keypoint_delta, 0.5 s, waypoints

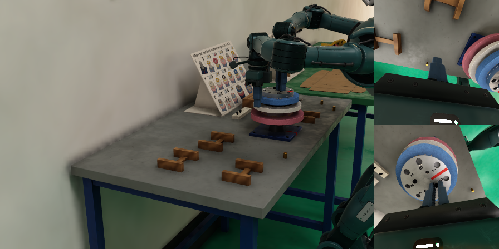R 337 433 1730, -1 100 0, 64 0 -77, 9. L 228 448 1570, 0 100 -1, 48 1 88, 0. Base. Camera 620, -1 31 95, 100 3 0

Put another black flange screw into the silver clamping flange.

R500501499516500500484500504 L500500500502500504498500496 B500500500
